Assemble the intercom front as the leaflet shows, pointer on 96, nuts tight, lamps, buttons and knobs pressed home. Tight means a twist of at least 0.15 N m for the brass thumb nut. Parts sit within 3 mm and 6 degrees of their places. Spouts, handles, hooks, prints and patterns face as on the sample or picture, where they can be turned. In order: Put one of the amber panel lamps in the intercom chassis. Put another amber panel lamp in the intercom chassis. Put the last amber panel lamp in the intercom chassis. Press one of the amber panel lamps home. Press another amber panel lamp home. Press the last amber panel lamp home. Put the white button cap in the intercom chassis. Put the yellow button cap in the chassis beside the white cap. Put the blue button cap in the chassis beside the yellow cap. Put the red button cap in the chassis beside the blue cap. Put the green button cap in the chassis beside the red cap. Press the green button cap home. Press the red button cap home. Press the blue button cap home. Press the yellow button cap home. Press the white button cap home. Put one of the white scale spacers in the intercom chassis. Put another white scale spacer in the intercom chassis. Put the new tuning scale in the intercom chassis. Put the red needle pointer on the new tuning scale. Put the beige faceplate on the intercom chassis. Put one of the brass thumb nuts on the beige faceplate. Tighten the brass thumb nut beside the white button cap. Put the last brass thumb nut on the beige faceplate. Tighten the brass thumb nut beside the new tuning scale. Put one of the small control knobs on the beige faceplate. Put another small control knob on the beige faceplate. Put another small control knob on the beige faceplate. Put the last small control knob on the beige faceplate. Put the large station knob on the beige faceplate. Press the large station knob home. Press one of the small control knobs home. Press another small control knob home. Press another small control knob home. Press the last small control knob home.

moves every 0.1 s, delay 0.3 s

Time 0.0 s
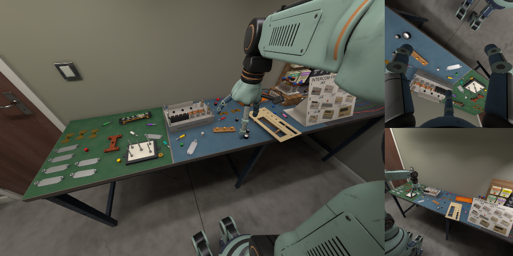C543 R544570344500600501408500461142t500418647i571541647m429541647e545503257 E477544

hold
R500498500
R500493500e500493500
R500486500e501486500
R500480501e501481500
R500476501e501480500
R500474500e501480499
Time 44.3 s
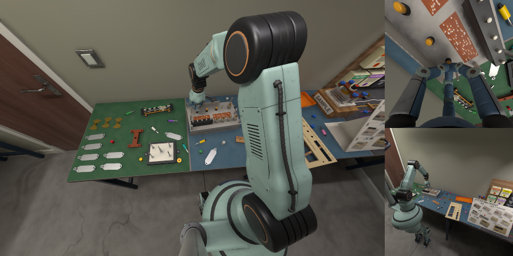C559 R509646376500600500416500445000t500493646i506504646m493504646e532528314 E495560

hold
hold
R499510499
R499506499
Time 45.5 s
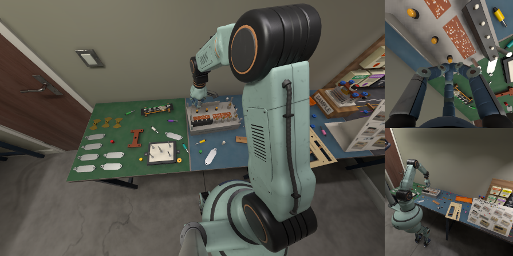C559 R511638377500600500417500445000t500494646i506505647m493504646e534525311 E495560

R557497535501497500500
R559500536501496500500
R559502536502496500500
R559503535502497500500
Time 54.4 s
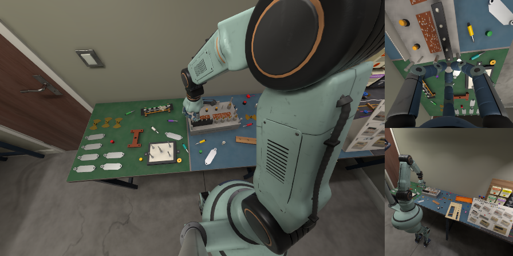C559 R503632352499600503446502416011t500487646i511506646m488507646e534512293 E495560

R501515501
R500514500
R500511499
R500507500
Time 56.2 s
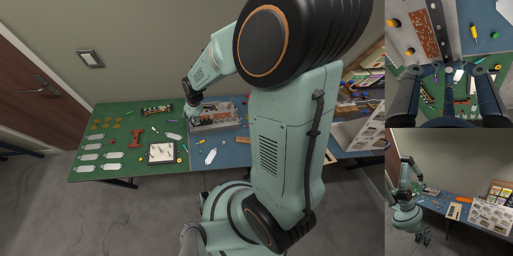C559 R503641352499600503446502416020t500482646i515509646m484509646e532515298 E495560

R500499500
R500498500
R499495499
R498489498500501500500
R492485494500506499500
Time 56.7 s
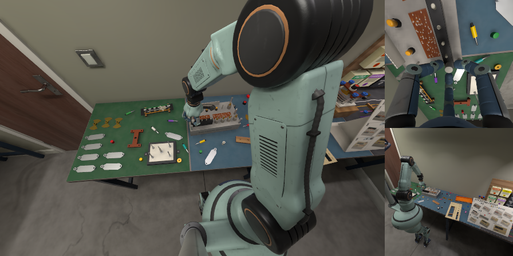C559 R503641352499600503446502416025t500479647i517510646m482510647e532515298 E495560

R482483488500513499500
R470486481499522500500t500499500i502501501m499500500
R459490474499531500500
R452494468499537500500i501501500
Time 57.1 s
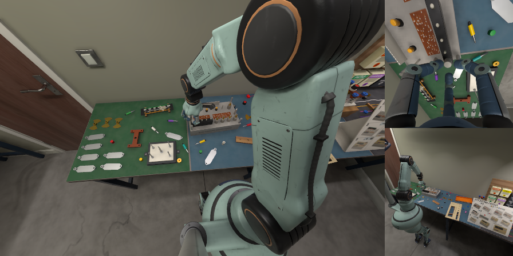C559 R501637351499600503443502418025t500479647i517510646m482511647e532513295 E495560

R448496466500540500500
R446498465500541500500
R446498464499541500500
R447499465499541501500
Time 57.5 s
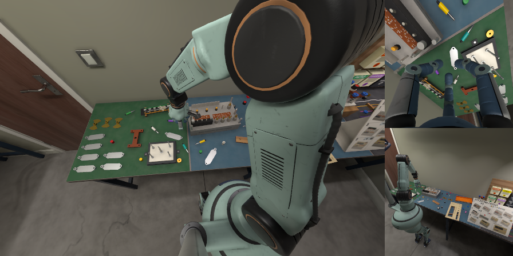C559 R485632340501600502413502450027t500478647i519511647m481511647e526512289 E495560

R447501465500541501500
R449508467500538501500
R454519470499535501500
R460531474499531501500
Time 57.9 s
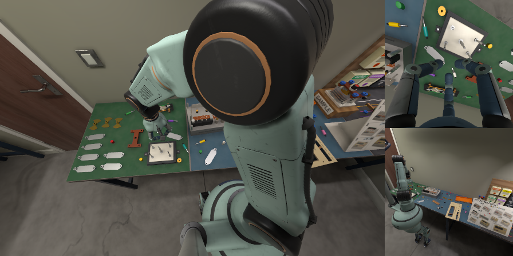C559 R461631324502600501400502510027t500478647i519511646m481511647e515514284 E495560

R467541478500526501500
R476544484500520501500
R484539490500513502500
R491529494500507502500
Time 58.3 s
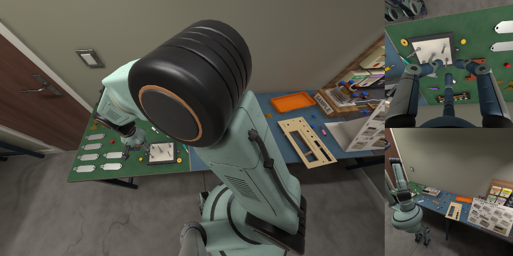C559 R441639310502600500419501559028t500478647i519511646m481511647e501522281 E495560

R496517498500503501500
R499508500
R501503500
R501501500
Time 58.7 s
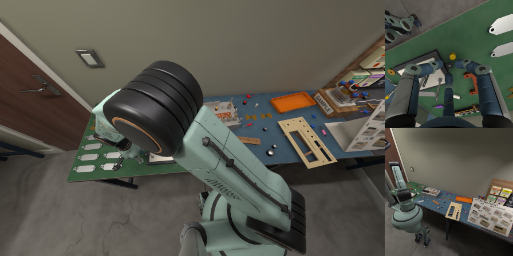C559 R433655305501600500434501575028t500478647i519511646m481511647e490532282 E495560

hold
hold
hold
hold
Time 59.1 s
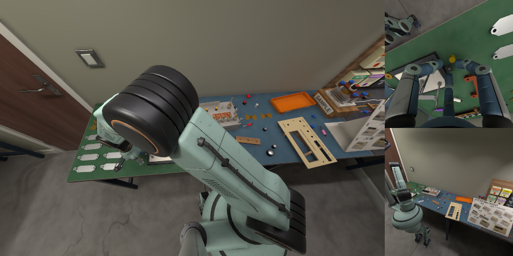C559 R432657305500600500434500575028t500478647i519511646m481511647e489533283 E495560

hold
R499503500
R498506501
R496511501
R496516501
R497517501
R498515501
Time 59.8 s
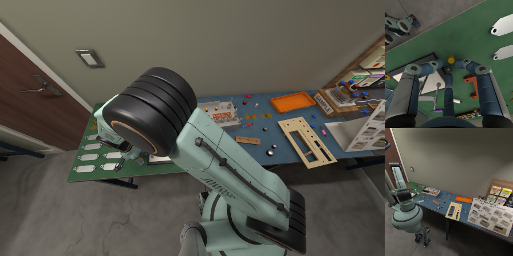C559 R432659305500600500434500575028t500478647i519511646m481511647e488534283 E495560

R499511500
R500507500
R500503500
hold
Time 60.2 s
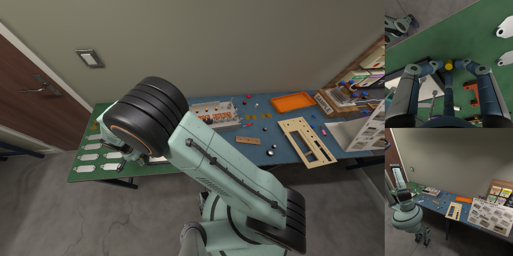C559 R430666305500600500434501575028t500478647i519511646m481511647e485539284 E495560

hold
Rt500506500i496497500m505497500
hold
Rt500506500i496497500m505497500
Rt500505500i496498500m505497500
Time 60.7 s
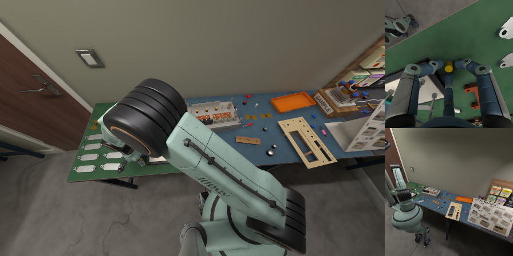C559 R430667305500600500434500575027t500478647i519511646m481511647e484540284 E495560

Ri496498500
Rt500503498i497498498m505498497
Rt500506496i493496495m509495494
Rt500508495i490495494m511494493
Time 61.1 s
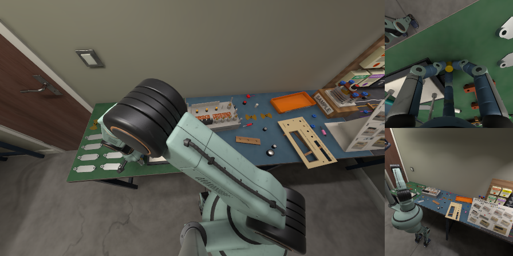C559 R430667305500600500434500575014t500485647i514508647m487507647e484540284 E495560

Rt500509496i489495495m511493494
Ri489494495
Ri489494494m511493494
hold
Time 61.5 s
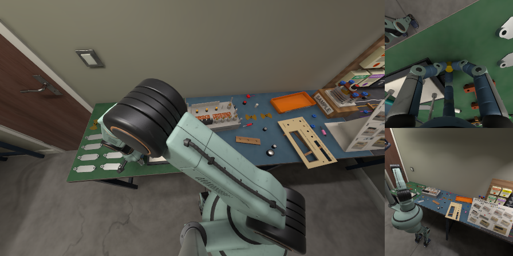C559 R430667305500600500434500575011t500487646i513507645m489507646e484540284 E495560

hold
R500499500
R500497500
R500492501500501500500
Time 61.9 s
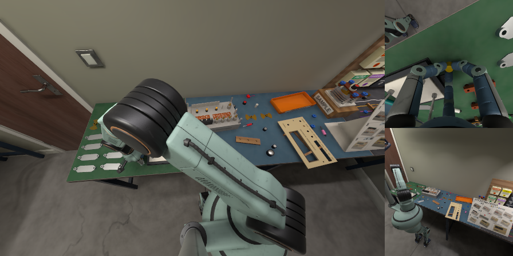C559 R430667305500600500434500575011t500487646i512507646m488506646e484540284 E495560

R500487504500503500500
R501480513500509500500
R502474523500516500500
R502471537500526500500
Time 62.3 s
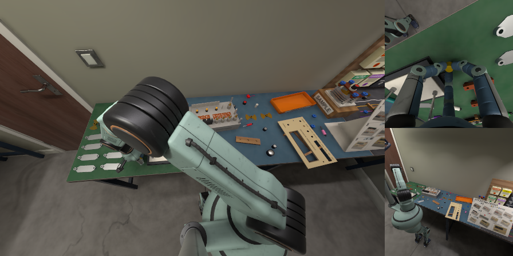C559 R430665306500600500435500576011t500487646i512507646m488506646e485539284 E495560

R503470548500534500500
R505470554500539499500t500509495i489493494m512493493
R507472555501541499500t500511495i487492493m514492492
R512477551501541500500t500512493i486491491m516491490
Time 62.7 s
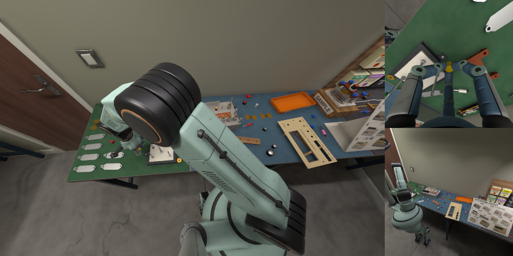C559 R431653318500600500461500592011t500487646i512507646m488506646e490535287 E495560

R519482544501541500500t500513494i485491491m516490490
R529488534501541499500
R538493526501542499500i484491491
R546494517501541500500
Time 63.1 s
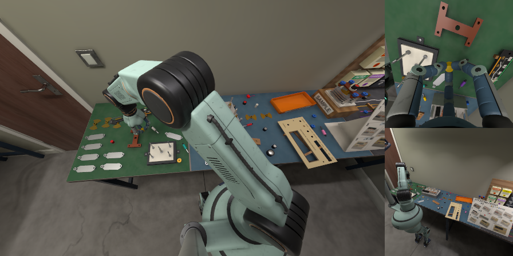C559 R436642341500600499522501598011t500487646i513507646m489507646e496536296 E495560

R553493510501541500500
R558491504500541499500
R561490502500541499500
R563490501500542499500
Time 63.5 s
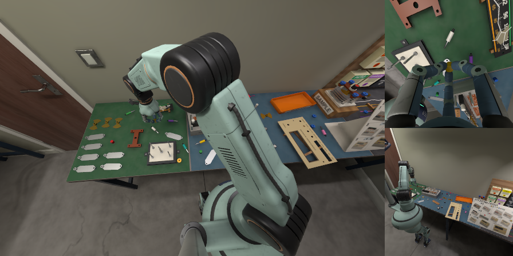C559 R454638351500600500576500565010t500487646i512507646m489506646e505531300 E495560

R563490500500542499500
R561490500500540499500
R558491501500538499500
R549495501500532499500
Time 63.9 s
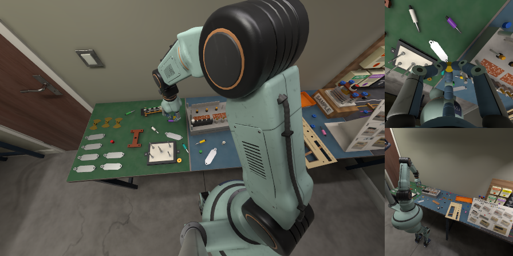C559 R478635352499600500599501515010t500487646i512507646m489506646e521520298 E495560

R537499501500525499500
R522502500500515499500
R510503500500507499500t500511494i487492492m513492492
R504502500t500508495i490494494m511494494
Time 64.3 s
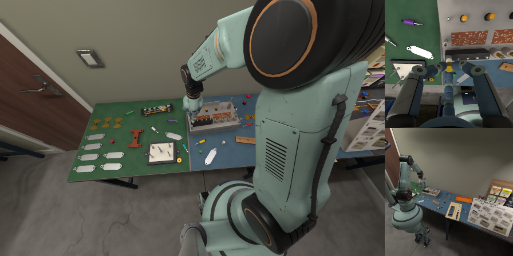C559 R505631353499600500589501455010t500487646i512507646m489506646e534512294 E495560

hold
R500500501500500499500
Rt500509496
R499500500
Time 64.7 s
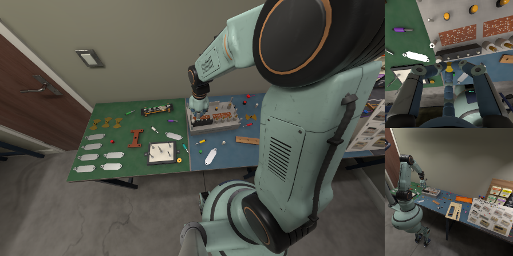C559 R509632353500600500584500446011t500487646i513507646m489506646e536512294 E495560

hold
hold
hold
R500504500
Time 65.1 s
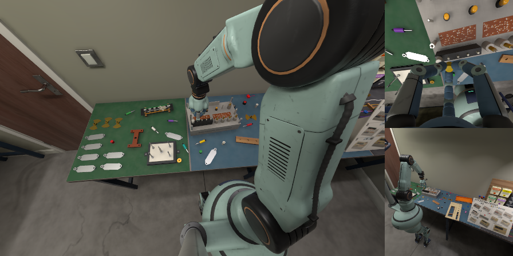C559 R509632353501600500584500446011t500487646i513507646m489506646e536512294 E495560

R499509500
R499514500
R499516500
R500514500
R500511499
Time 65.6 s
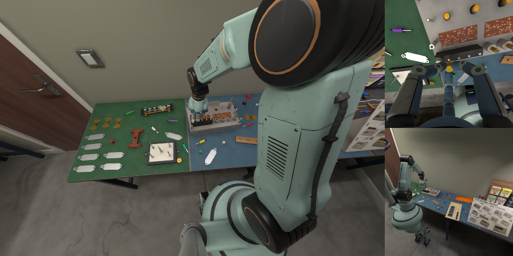C559 R509635353501600500584500446011t500487646i513507646m489506646e535512295 E495560

R500507500
R500504500
Ri489494494m510493494
R500501499
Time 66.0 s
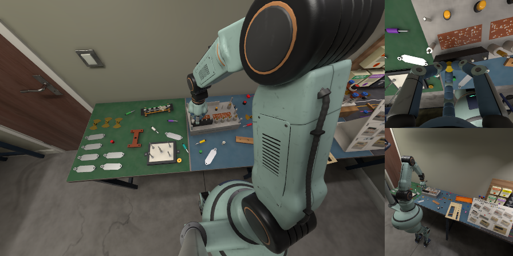C559 R509640353501600500584500446011t500487646i513507646m489507646e534515298 E495560

hold
hold
Rt500507496i491495495m508494495
Rt500502499i497498499m503498499
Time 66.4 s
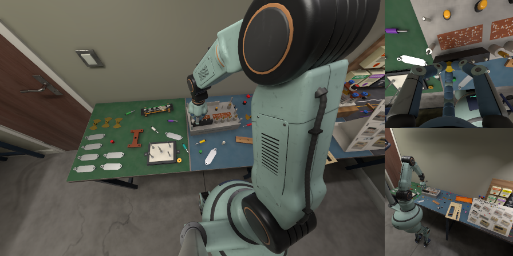C559 R509641353501600500584500446011t500487646i513507646m489506646e534515299 E495560

Rt500499500i501501500m499501500
Rt500497500i503502500m497502500
Rt500495500i504503500m496502500
Rt500494500i505503500m494503500
Ri503502500m496502500
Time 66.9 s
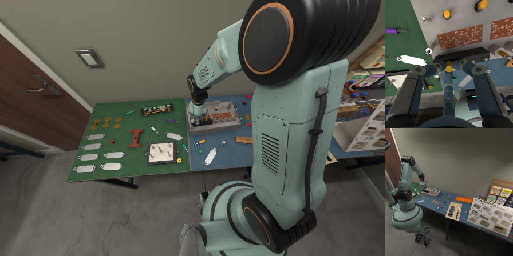C559 R509641353501600500584500446012t500486646i514507646m488507646e534515299 E495560

Ri501501500
Rt500498501i500500501
hold
hold
